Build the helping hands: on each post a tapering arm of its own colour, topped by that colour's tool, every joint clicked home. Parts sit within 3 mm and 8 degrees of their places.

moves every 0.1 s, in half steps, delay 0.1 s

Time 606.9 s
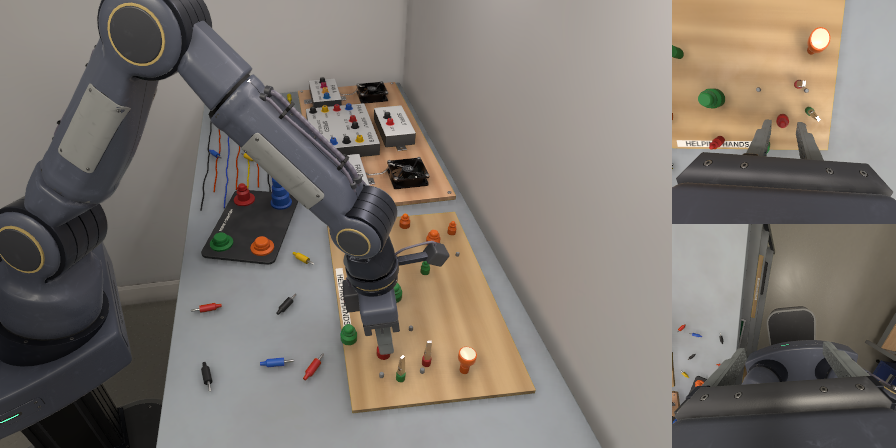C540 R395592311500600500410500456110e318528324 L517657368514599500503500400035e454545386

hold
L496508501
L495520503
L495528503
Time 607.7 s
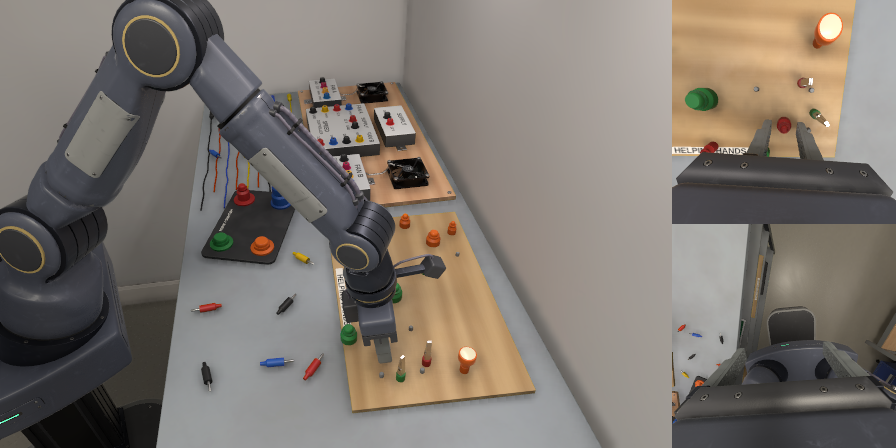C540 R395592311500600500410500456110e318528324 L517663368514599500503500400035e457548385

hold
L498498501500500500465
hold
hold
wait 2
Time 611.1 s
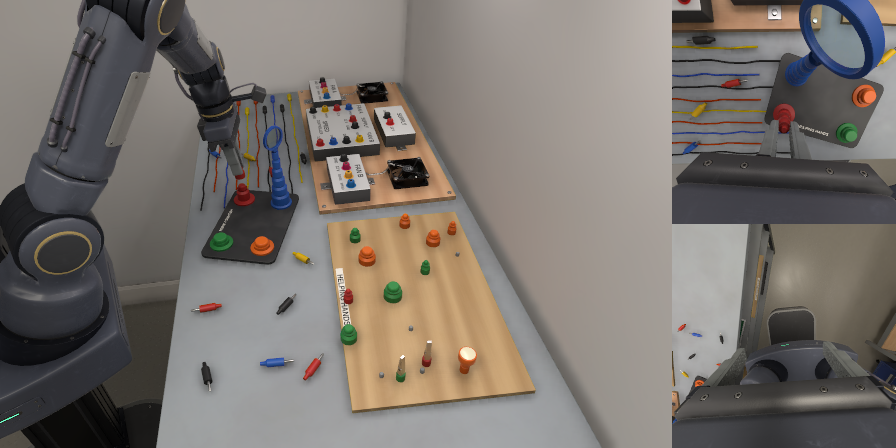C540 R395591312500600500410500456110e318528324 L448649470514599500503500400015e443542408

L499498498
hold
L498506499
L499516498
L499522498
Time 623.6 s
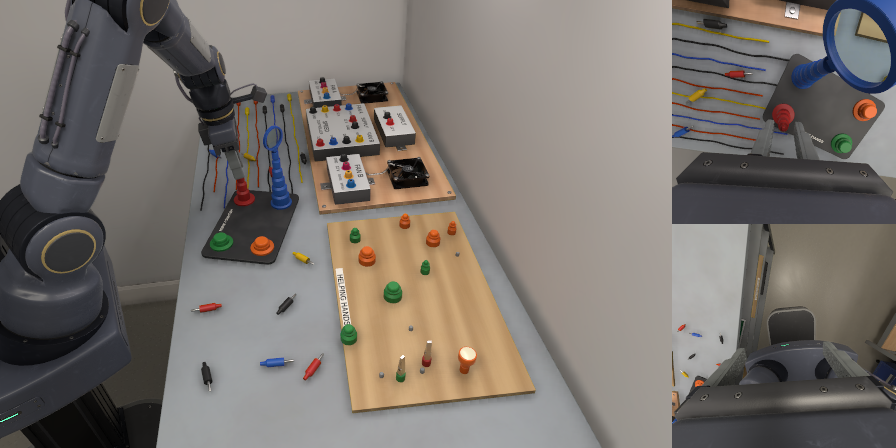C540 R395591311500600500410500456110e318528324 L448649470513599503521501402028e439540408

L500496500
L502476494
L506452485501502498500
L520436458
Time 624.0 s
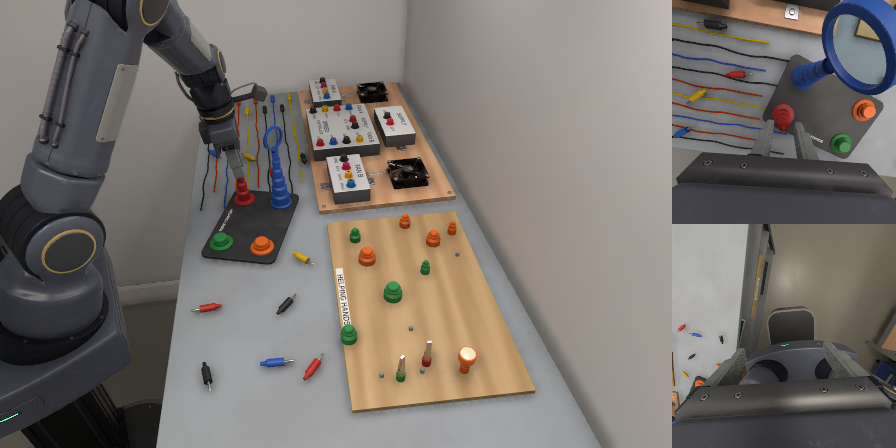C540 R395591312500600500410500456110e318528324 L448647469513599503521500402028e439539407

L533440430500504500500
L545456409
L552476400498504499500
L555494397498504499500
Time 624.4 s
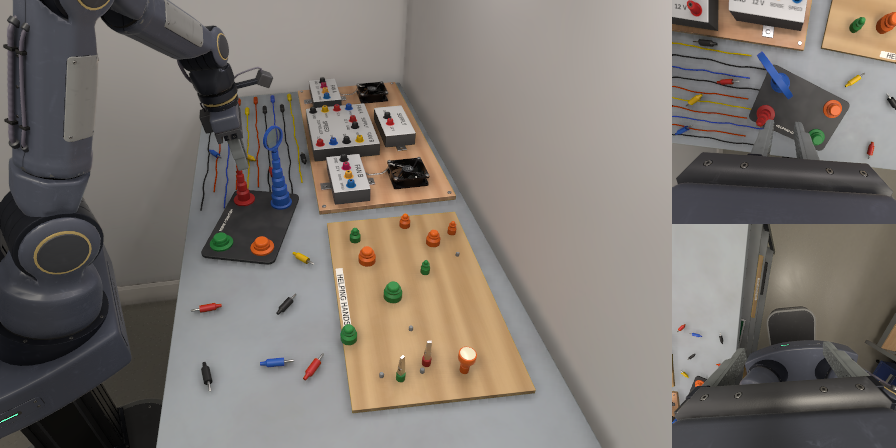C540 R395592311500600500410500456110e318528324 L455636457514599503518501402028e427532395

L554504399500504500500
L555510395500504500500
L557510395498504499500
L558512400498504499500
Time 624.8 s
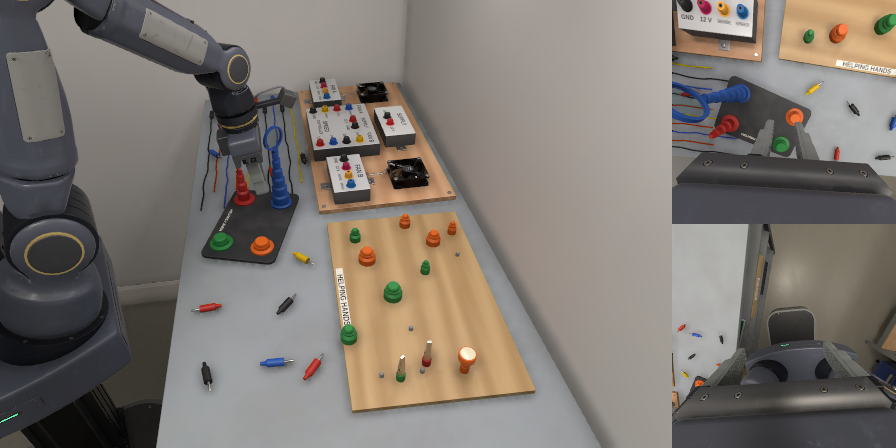C540 R395592311500600500410500456110e318528324 L467636436514599503515501401028e417528390

L562512401498504499500
L565514406500504500500
L571512405500504500500
L572512410498504499500
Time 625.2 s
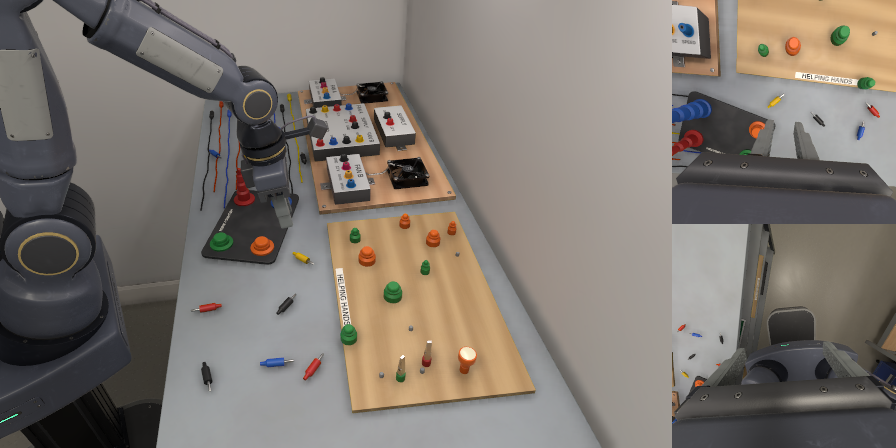C540 R395592311500600500410500456110e318528324 L480639415513599502512501401028e418529392

L576512411499504498500
L577512413
L581512416498504499500
L582512419498504499500
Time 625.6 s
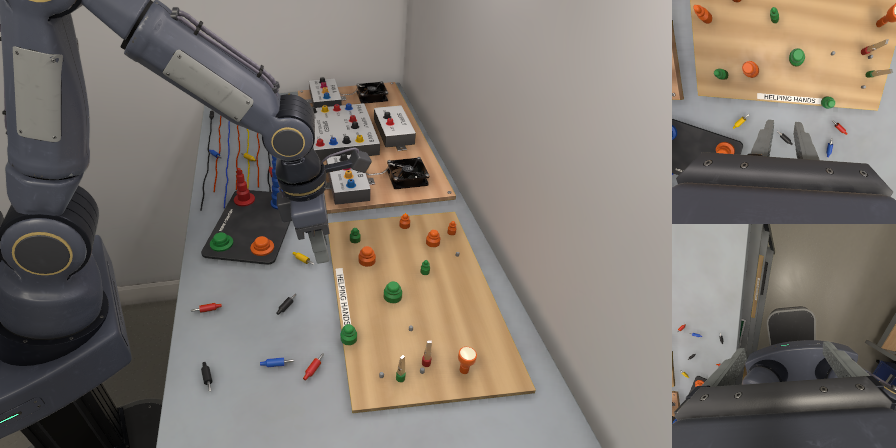C540 R395592311500600500410500456110e318528324 L496642397514599502509501400028e428532395

L583512423500504500500e578540511
L585512424501504498500
L584514427
L585516422499504498500
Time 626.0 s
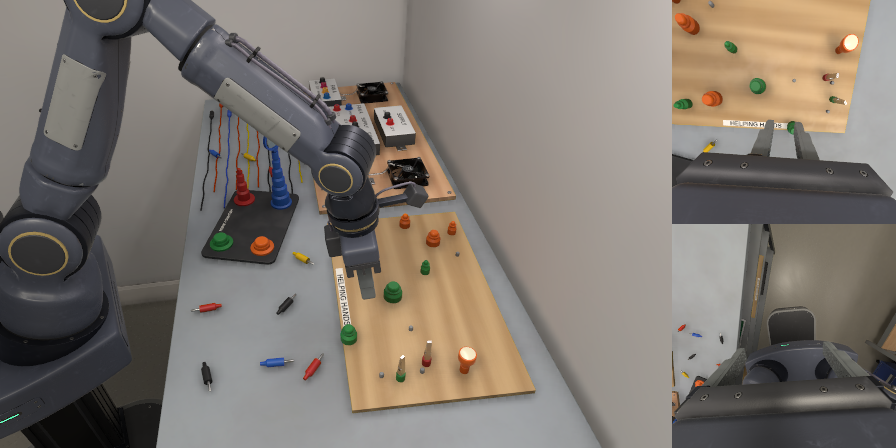C540 R395592311500600500410500456110e318528324 L513645380513599501507500400028e444540397

L582518427498504499500
L566520441500504500500
L546520459
L524512480501502498500
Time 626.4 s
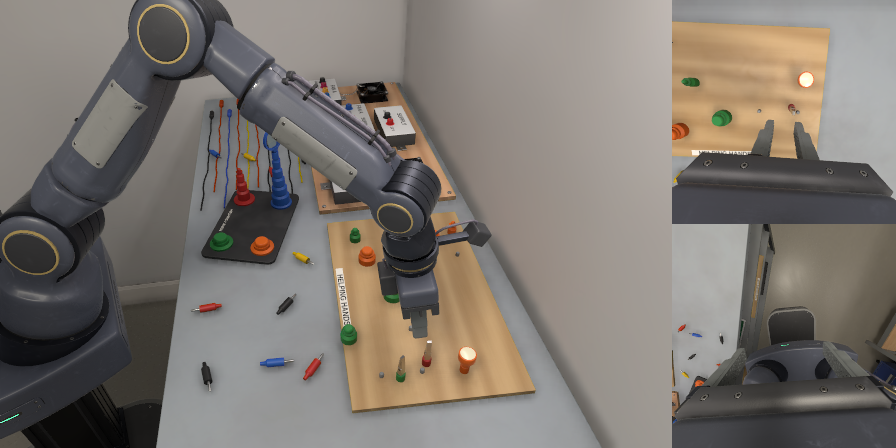C540 R395592311500600500410500456110e318528324 L530649365513599501504500400028e460551392

L508504494
hold
hold
hold
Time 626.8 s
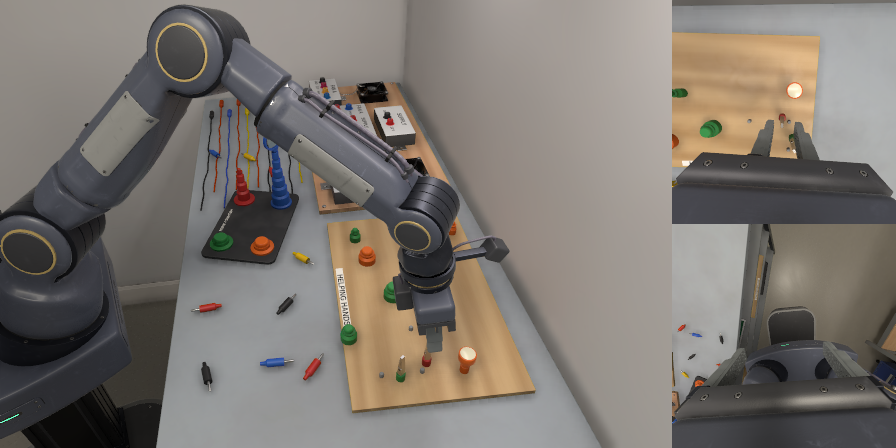C540 R395592311500600500410500456110e318528324 L534651362514599501503500400028e463554391

hold
L495496503
hold
L495496503
hold
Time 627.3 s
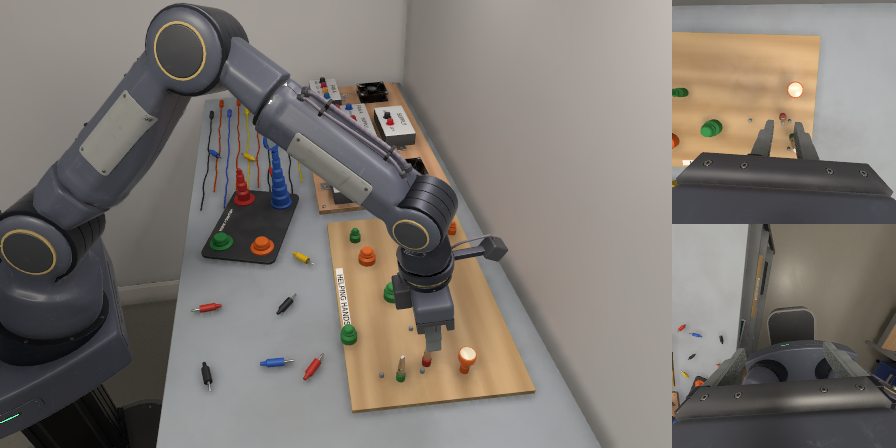C540 R395592311500600500410500456110e318528324 L533651363514599501503500400028e463554391

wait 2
L498510501
L495526503
L495542503
L498550501
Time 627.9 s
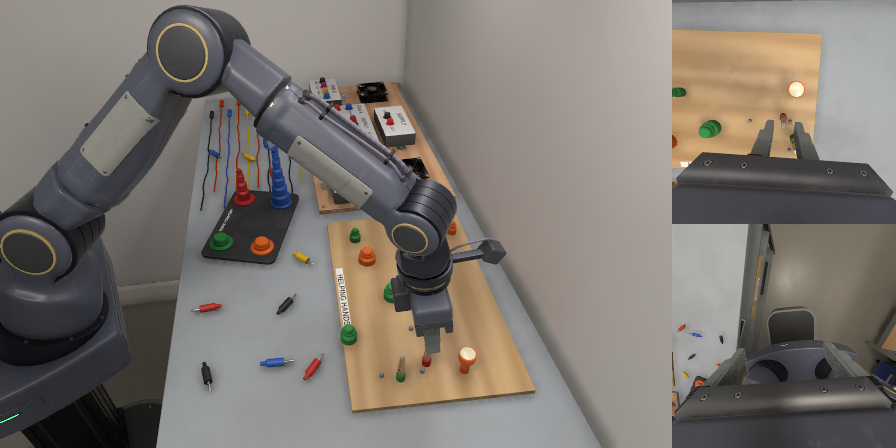C540 R395592311500600500410500456110e318528324 L533653363514599501503500400028e464555391

L498546501
L498534501
L498518501
hold
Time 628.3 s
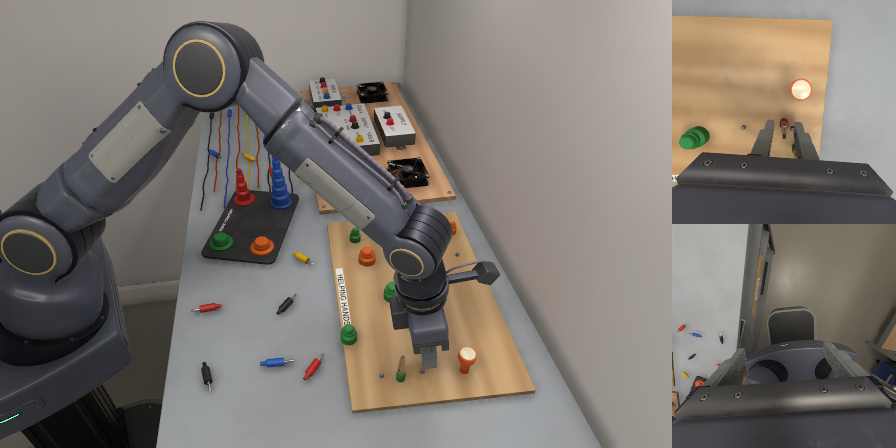C540 R395592311500600500410500456110e318528324 L533663363513599501503500400028e467558390

hold
hold
L498496501498500499472
hold
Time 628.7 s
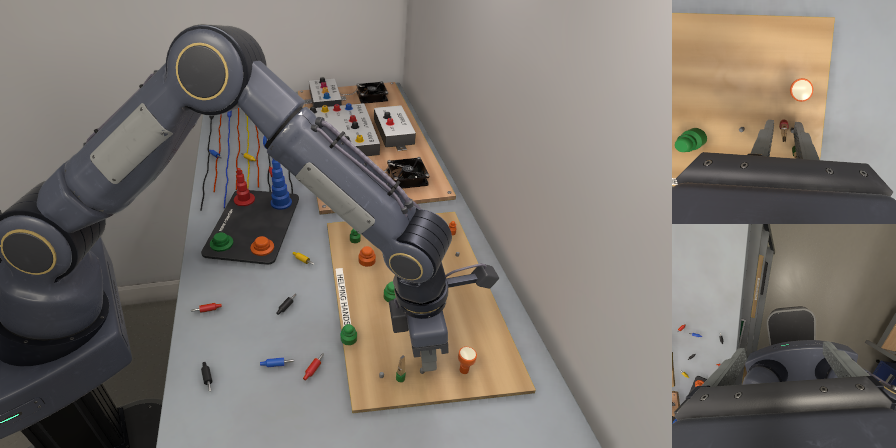C540 R395592311500600500410500456110e318528324 L533664363514599501503500400028e467559390

L498498501500500500500
hold
hold
hold
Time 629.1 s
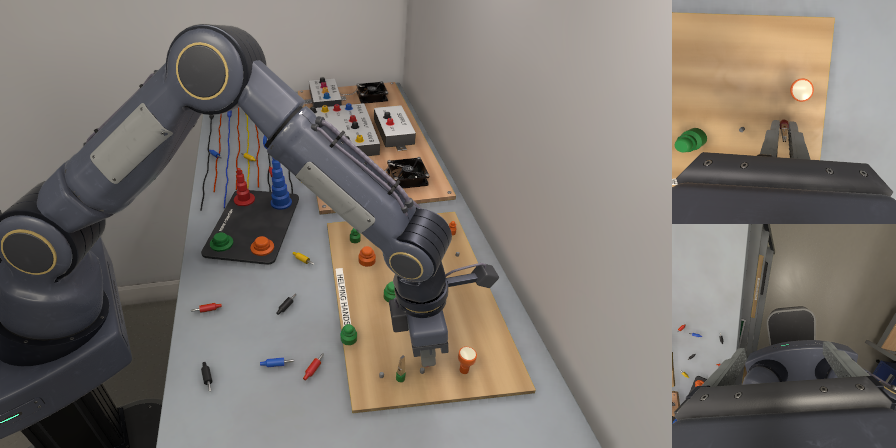C540 R395592311500600500410500456110e318528324 L533663363514599500503500400008e467559390

hold
hold
L490488506
L479472517
L460460535
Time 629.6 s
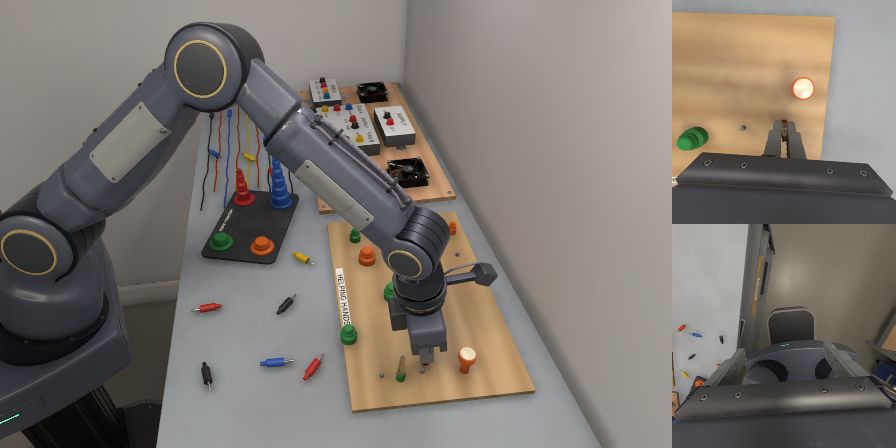C540 R395592311500600500410500456110e318528324 L532662364514599500503500400007e467558390

L436456553e443448534
L422462568
L416466575
L411472575
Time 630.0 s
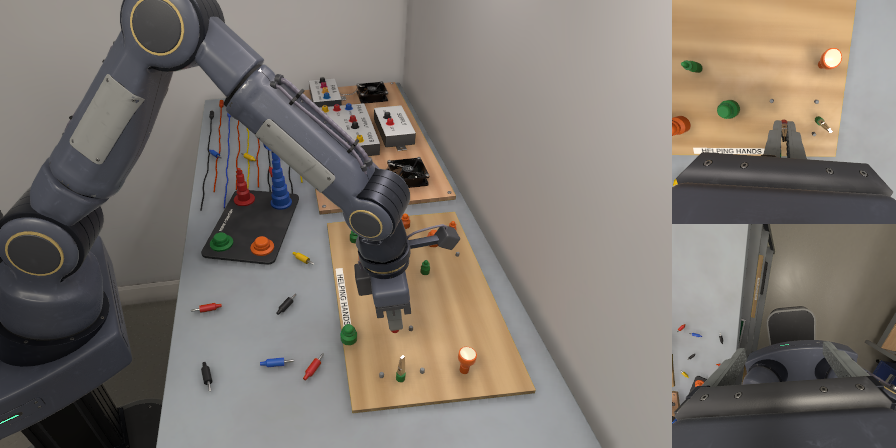C540 R395592311500600500410500456110e318528324 L519654375514599500503500400007e456548396

L411474575
L413476576
L414476580
L418478581
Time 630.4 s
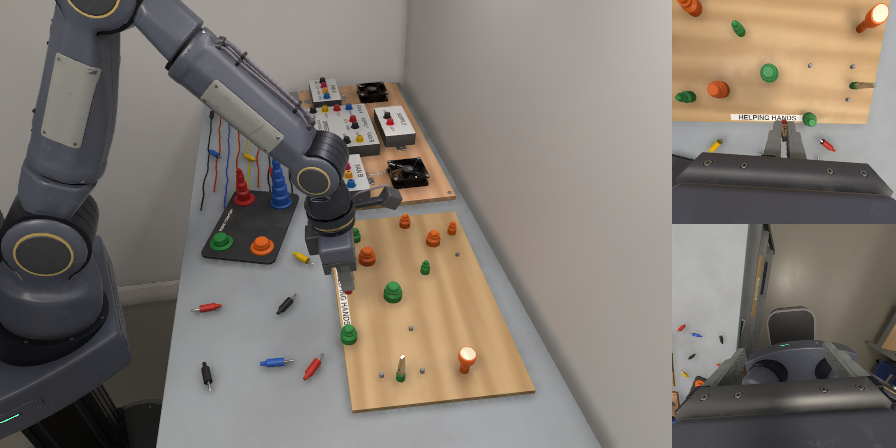C540 R395592311500600500410500456110e318528324 L502649391514599500503500400007e439537398

L417478583
L421478584
L425478585
L428478588
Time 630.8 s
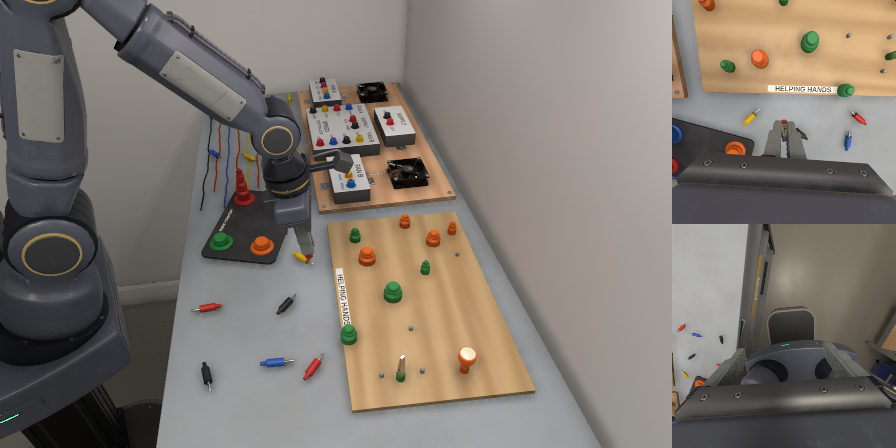C540 R395592311500600500410500456110e318528324 L485645408514599500503500400007e426531394

L432478591
L433478594
L437478597
L441480596
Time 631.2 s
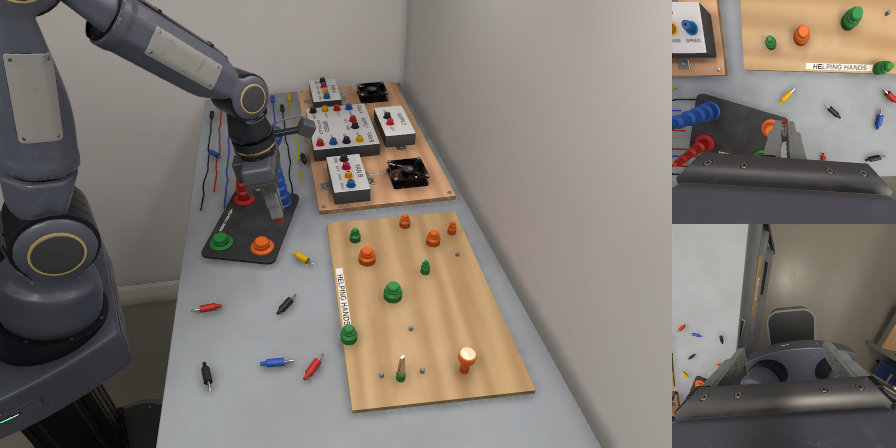C540 R395592311500600500410500456110e318528324 L472641427514599500503499400007e420529390

L442480598
L442480600
L444482601
L444486601
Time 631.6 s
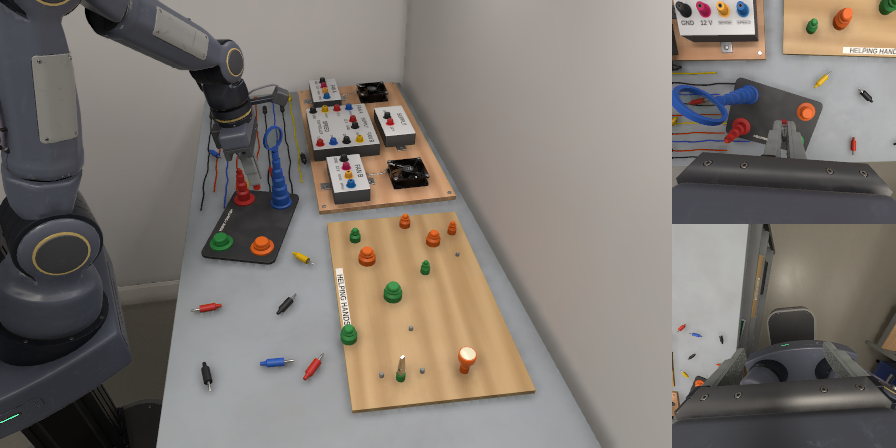C540 R395592311500600500410500456110e318528324 L460637447514599500503500400007e423530392

L444490601
L451502588
L463516567
L477518539
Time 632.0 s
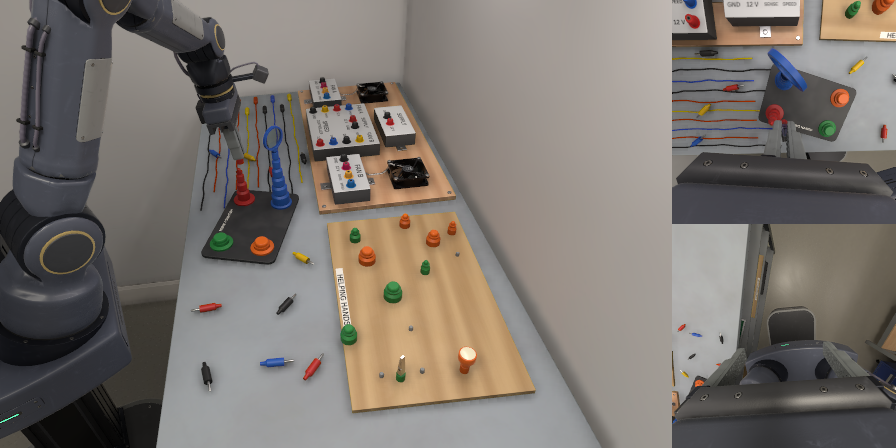C540 R395591312500600500410500456110e318528324 L450636466514599500503499400007e432535400

L487510517
hold
hold
hold
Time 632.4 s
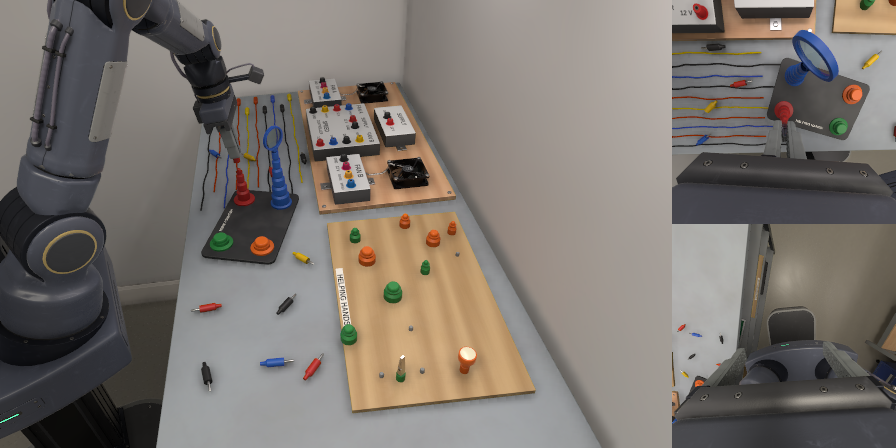C540 R395591311500600500410500456110e318528324 L448638470514599500503500400007e436537405

hold
hold
L501500496
hold
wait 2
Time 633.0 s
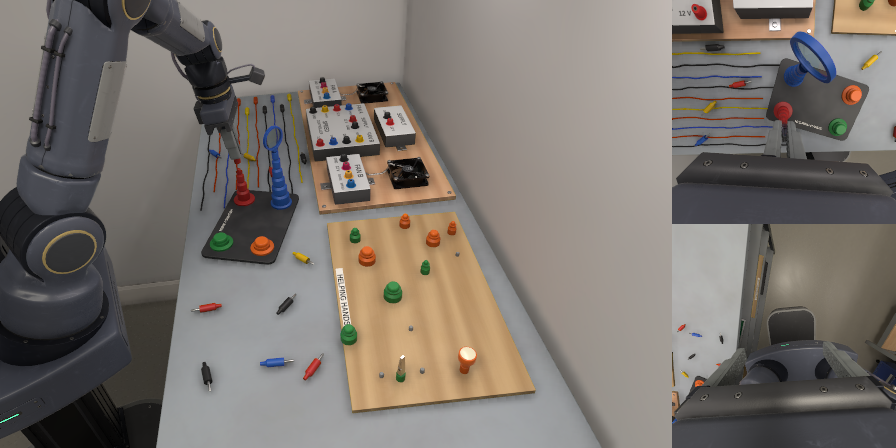C540 R395591311500600500410500456110e318528324 L448639470514599500503500400007e436537404

L498508499
L498518501
L498520499
L498514499
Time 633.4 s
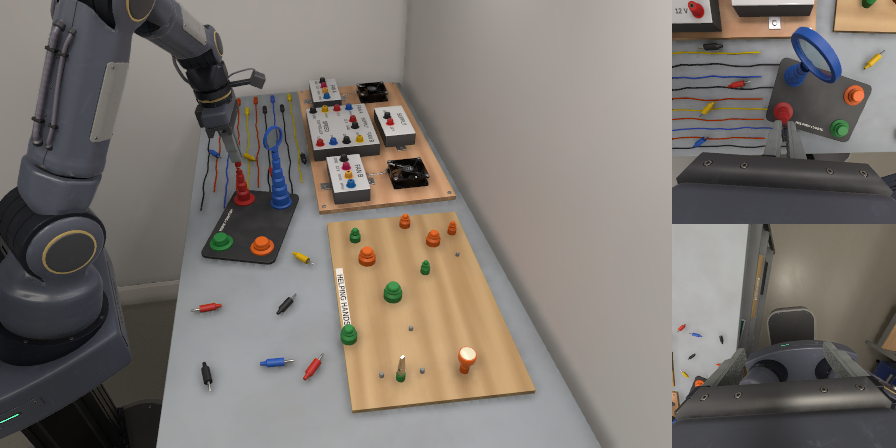C540 R395592311500600500410500456110e318528324 L448641470514599500503500400007e436538405

L498510499
L498510499
L498514499
L499520498
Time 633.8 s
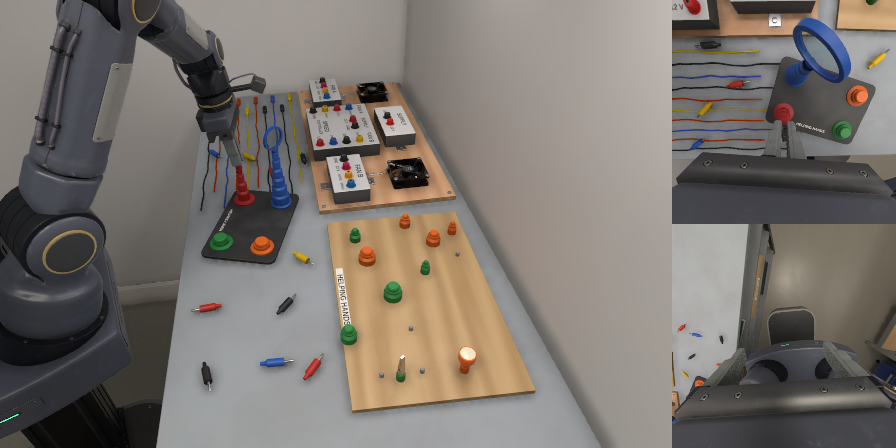C540 R395591311500600500410500456110e318528324 L448643470514599501503500400007e437539406

L499526498
L501528498
L501530498e504508516
hold
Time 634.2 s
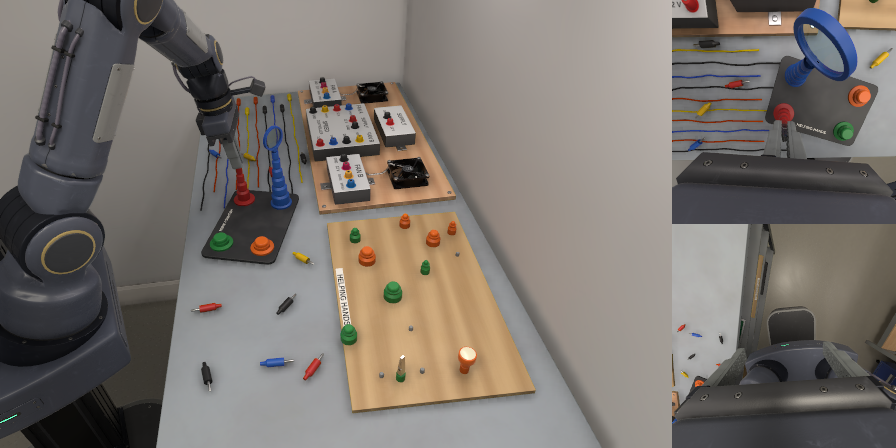C540 R395592311500600500410500456110e318528324 L448644470514599501503500400007e438539407

L501518498
L501512498
L501502498
L499494498
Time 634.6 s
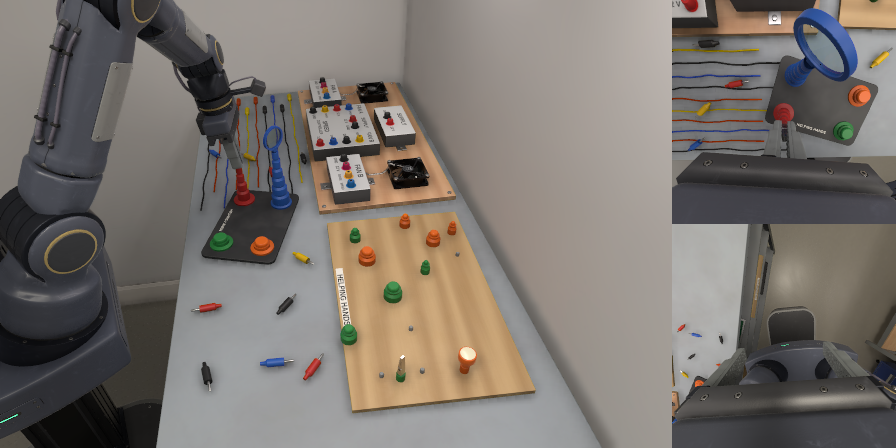C540 R395592311500600500410500456110e318528324 L448644470514599501503500400007e437539408

hold
L498492499
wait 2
L498492499500500500538
hold
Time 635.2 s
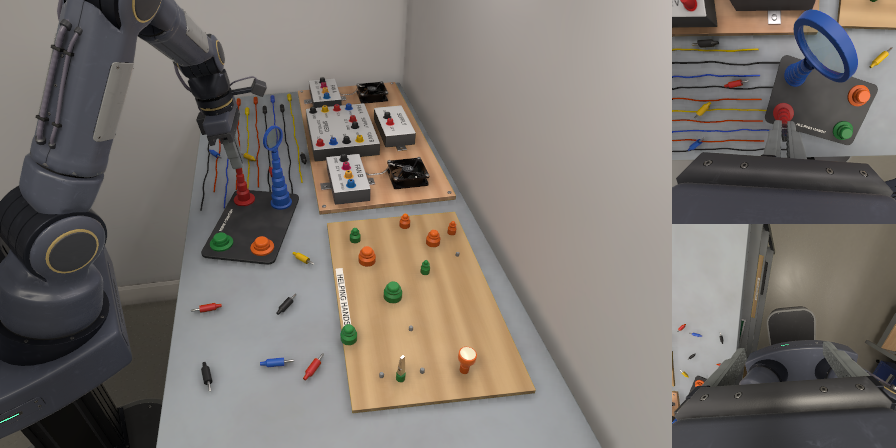C540 R395591312500600500410500456110e318528324 L448644470513599500503500400007e437539407

hold
hold
hold
hold
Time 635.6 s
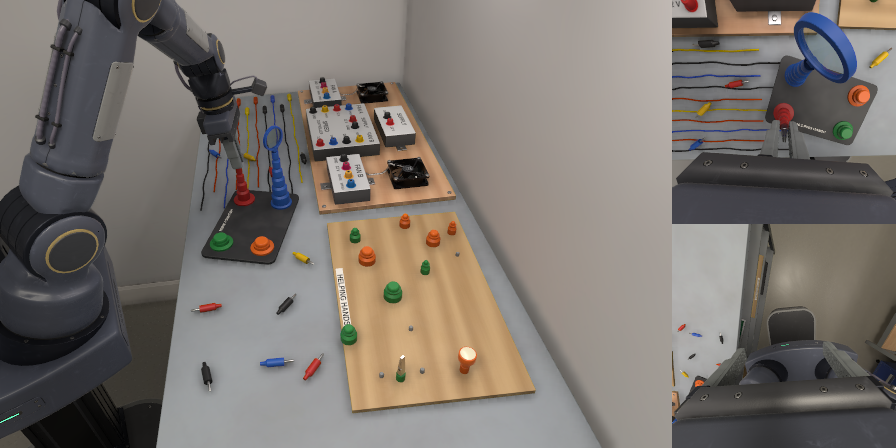C540 R395591312500600500410500456110e318528324 L448644470513599501503500400020e437539407

hold
hold
L499486498
L499460496500498500500
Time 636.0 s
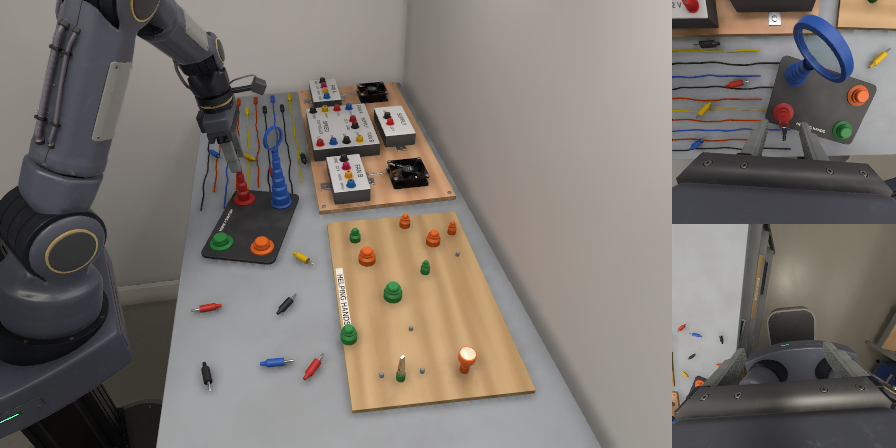C540 R395591311500600500410500456110e318528324 L448644470513599500503500400045e437539407

L505432483500496500500
L510414463500494500500
L519424437500492500500
L529454408500490500500
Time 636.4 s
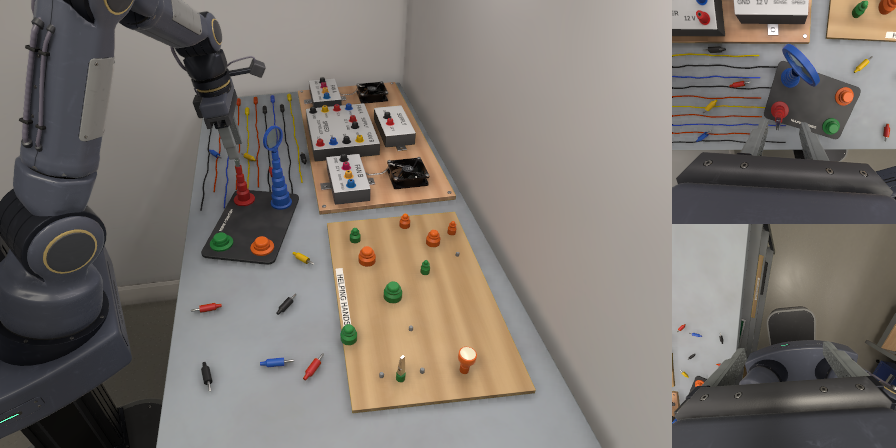C540 R395591312500600500410500456110e318528324 L450632466513599501506500400045e431534399

L535492393500490500500
L538518390500492500500
L540534399498492499500
L551540404498492499500
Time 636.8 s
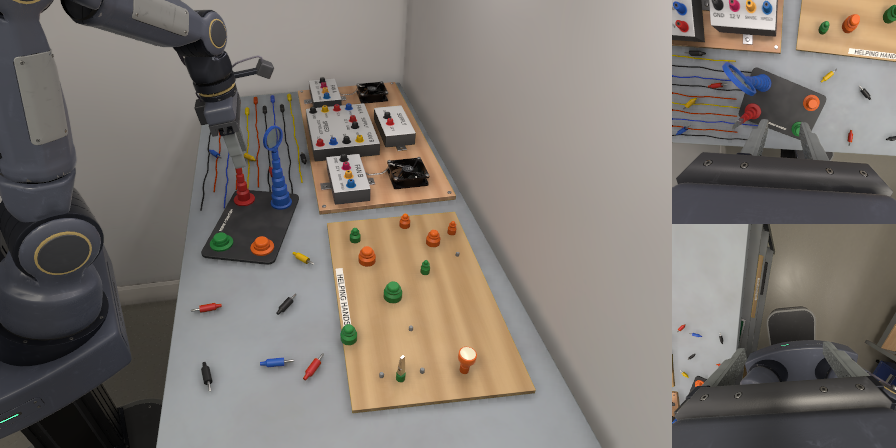C540 R395592311500600500410500456110e318528324 L457628446513599502512501401045e417528387

L565544414498490499500
L576544425501490498500
L589546439501490498500
L599544456498490499500
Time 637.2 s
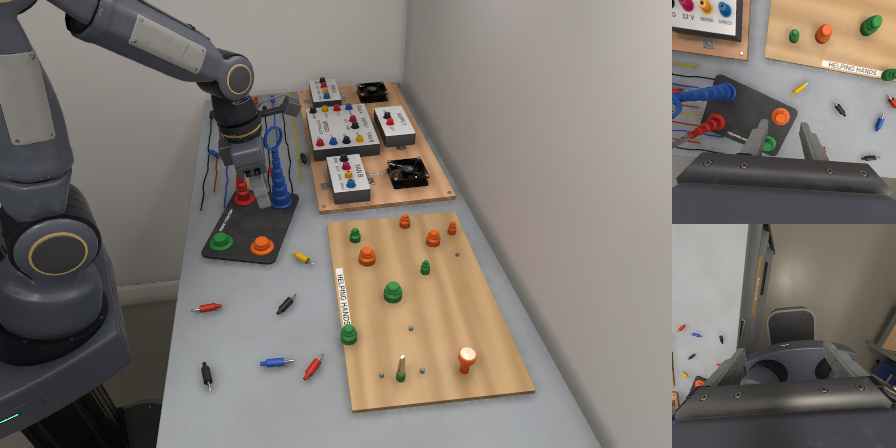C540 R395592311500600500410500456110e318528324 L469637428513599503518501402045e416528388

L605542472498490499500
L608540484499492498500
L608540490501492498500
L607542494501490498500e586550542
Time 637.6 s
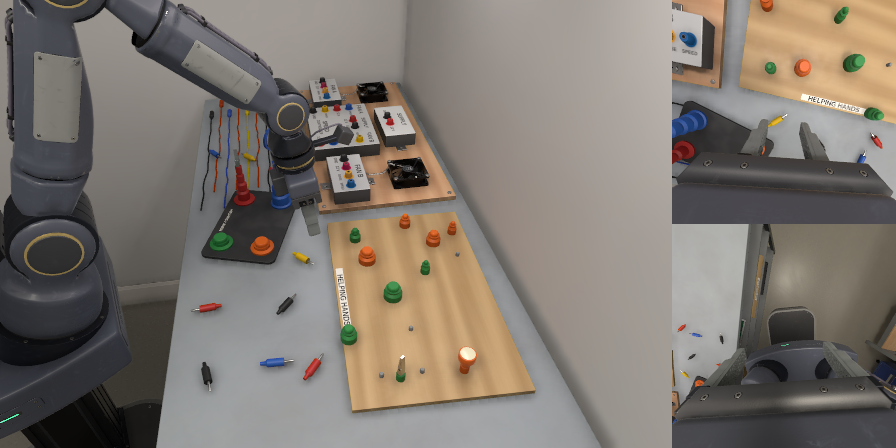C540 R395592311500600500410500456110e318528324 L491646421513599503525500403045e431533397

L597544495501490498500
L571540498
L544528499500496500500
L516512502
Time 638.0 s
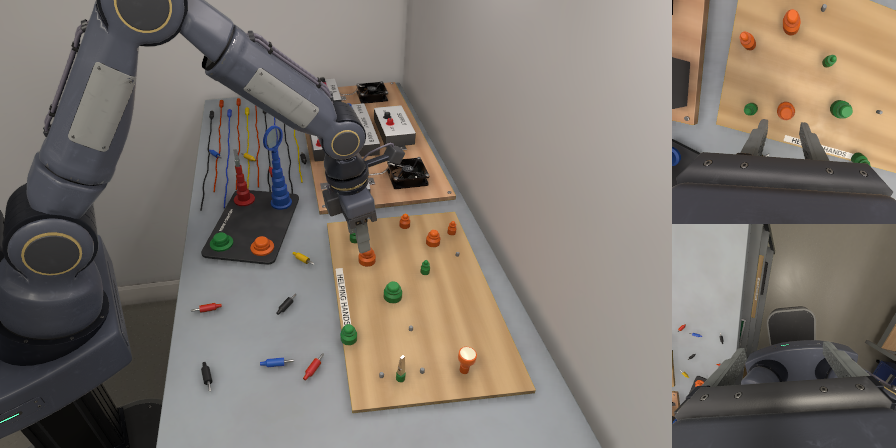C540 R395592311500600500410500456110e318528324 L511655420513599504530500405045e447543404

hold
L496498501501500498500
hold
L498498501
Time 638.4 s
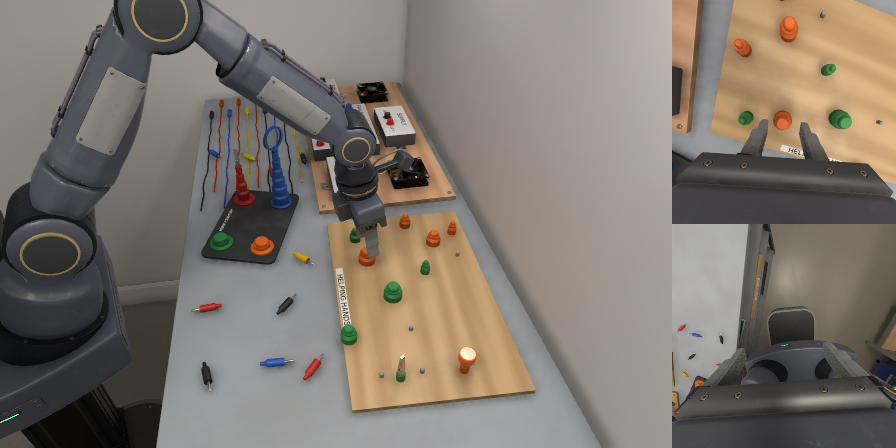C540 R395592311500600500410500456110e318528324 L513657420513599504531500405045e450545404

L498504501
L497516503
L495526503
L496530501
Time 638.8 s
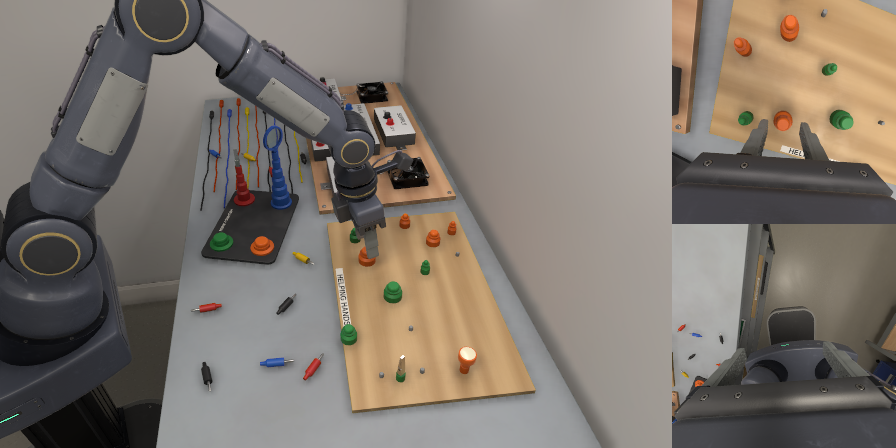C540 R395592311500600500410500456110e318528324 L513658420513599505531500405045e450546405

L498522499
L498510499
hold
hold
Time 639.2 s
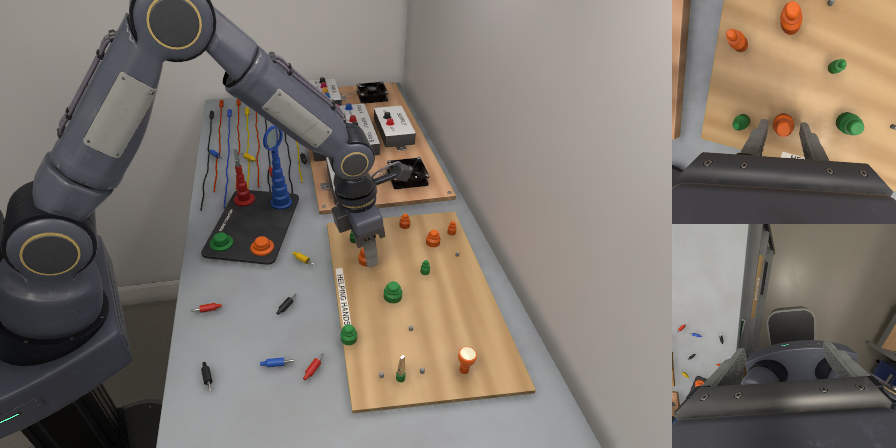C540 R395592311500600500410500456110e318528324 L513663420513599504531500405045e453548405

hold
hold
L498498501
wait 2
L498498501
hold
L498498501500500500460
L498498499500500500460
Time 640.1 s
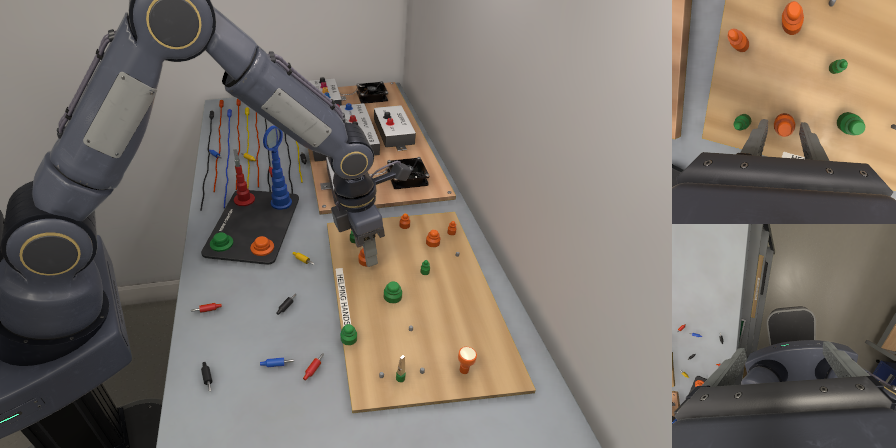C540 R395592311500600500410500456110e318528324 L513663420513599505531500405045e453548405

L498498499500500500460
L498498499500500500463
hold
hold
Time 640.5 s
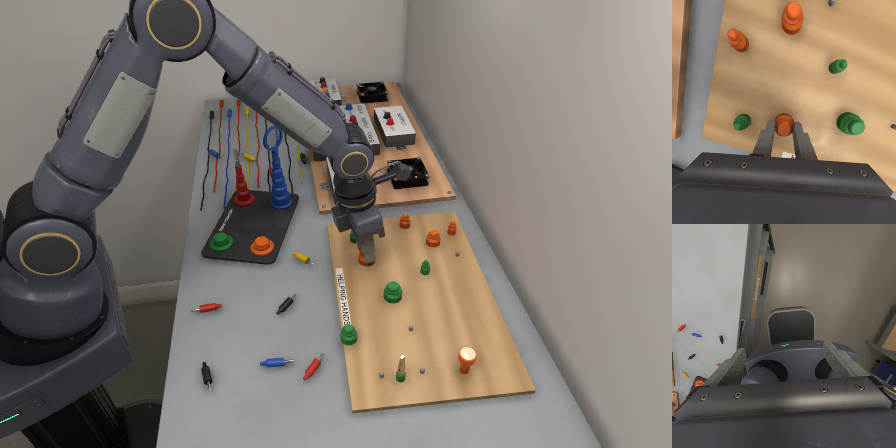C540 R395592311500600500410500456110e318528324 L513663420513599505531500405025e453548405

L496494501
L487478503
L471462507
L441460511
L415466516
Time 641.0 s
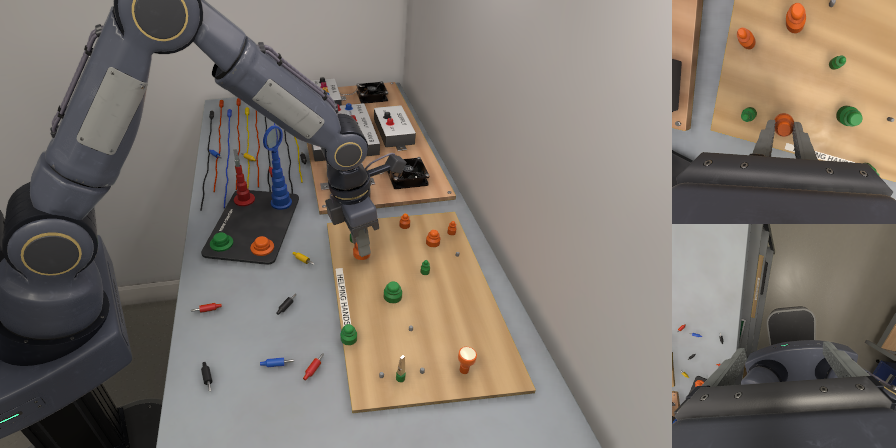C540 R395592311500600500410500456110e318528324 L509658421513599505531500405025e449545405

L399476520
L392482523
L390486522
L392486523
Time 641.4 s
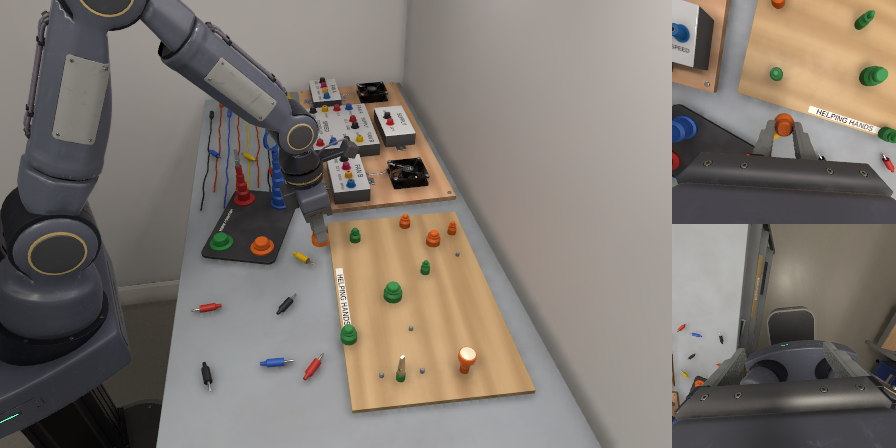C540 R395592311500600500410500456110e318528324 L489654425513599505531500405025e437537401

L392488523
L397492520
L417502517
L441510513
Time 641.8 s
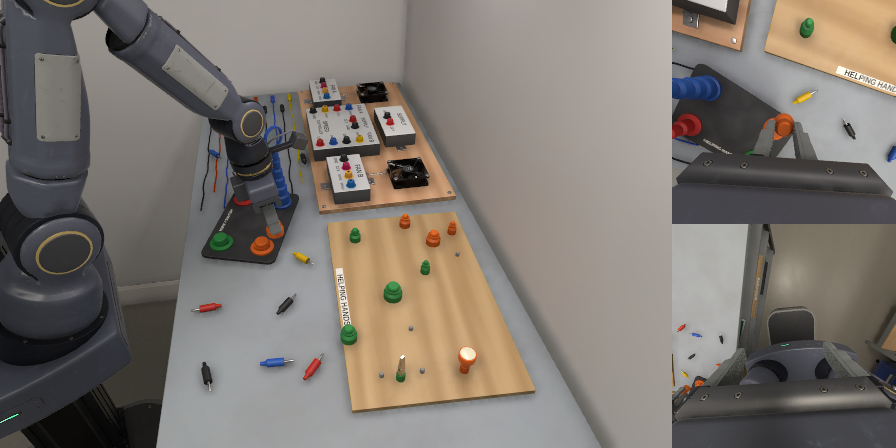C540 R395592311500600500410500456110e318528324 L468652429513599505531500405025e427531395

L467510508
hold
hold
hold
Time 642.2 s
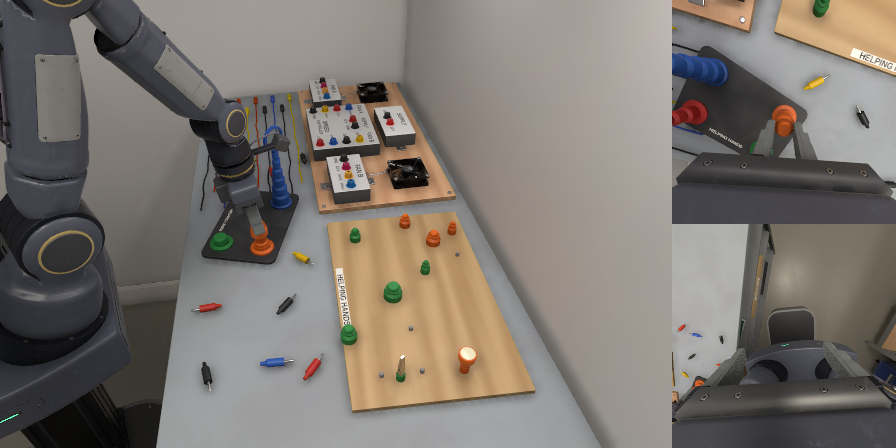C540 R395592311500600500410500456110e318528324 L462654431513599505531500405025e426531394

L500510500
L500520500
L498520499
L498514499
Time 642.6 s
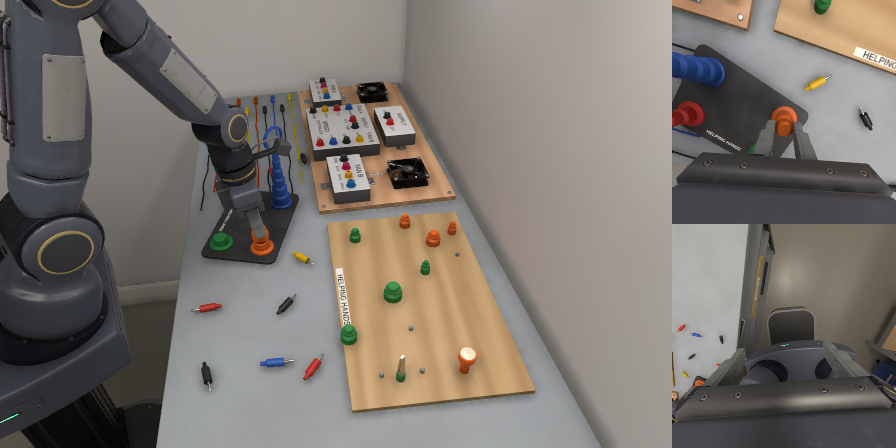C540 R395592311500600500410500456110e318528324 L462657431513599505531500405025e428532396

L498512499
L498510499
L498512499
L498516499
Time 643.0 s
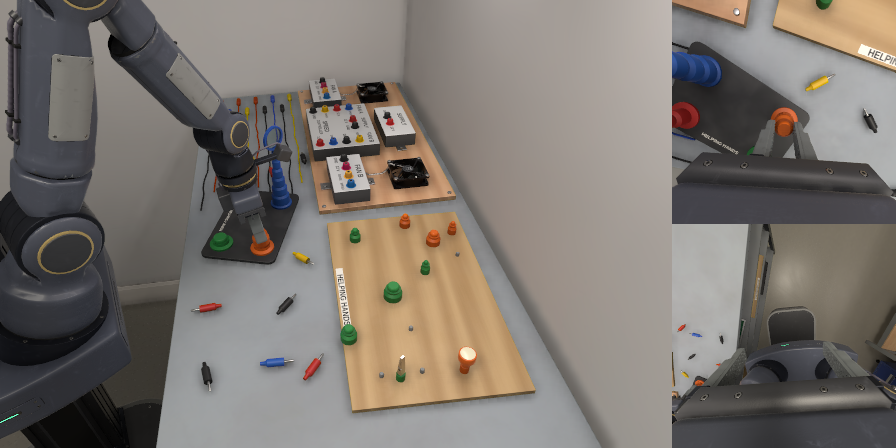C540 R395592311500600500410500456110e318528324 L462659431513599505531500405025e430533398

L498518501
L498520501
L498524499
hold
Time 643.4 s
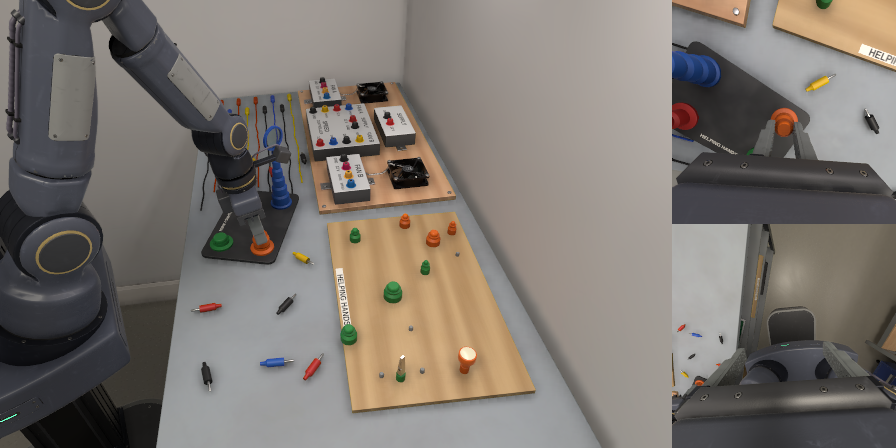C540 R394592311500600500410500456110e318528324 L462660431514599505531500405025e431533399

L498516501
L498508501
L498500501
L498494501
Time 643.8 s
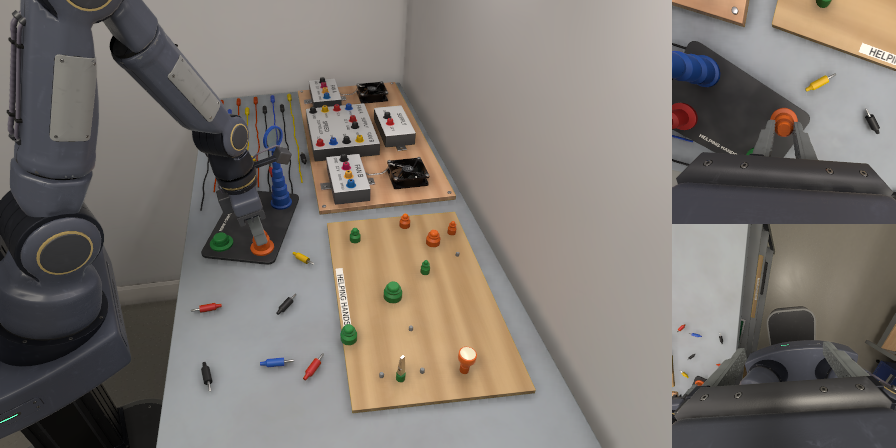C540 R395592311500600500410500456110e318528324 L462660431513599505531500405025e431534398

L498492501
hold
hold
L498492501500500500515
hold
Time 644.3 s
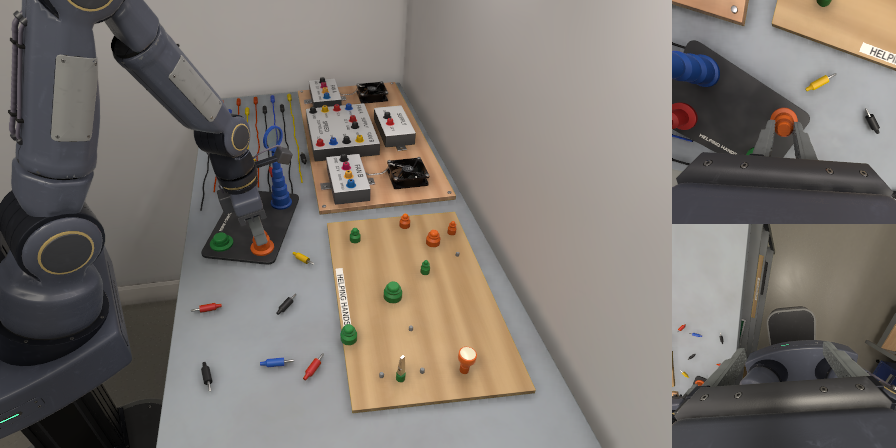C540 R395591311500600500410500456110e318528324 L462660431513599504531500405025e431533398

hold
hold
hold
hold
L501498498
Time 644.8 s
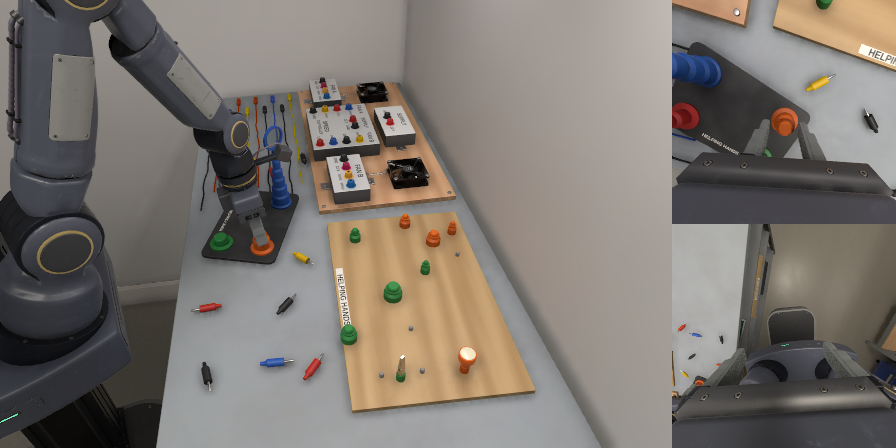C540 R395591311500600500410500456110e318528324 L462659431513599505531500405040e430533398

L515484500
L535468499
L568468502
L597478501
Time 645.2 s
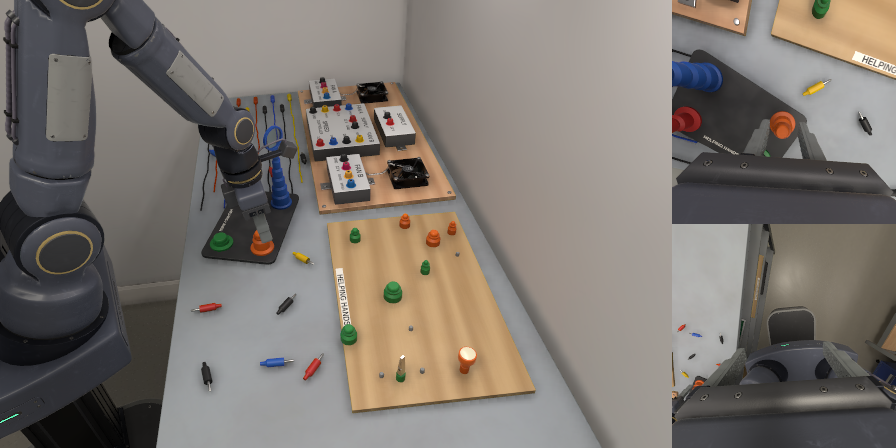C540 R395592311500600500410500456110e318528324 L466656431513599504531500405040e429532397

L616488500
L618496501
L618500501e553534535
L618500501
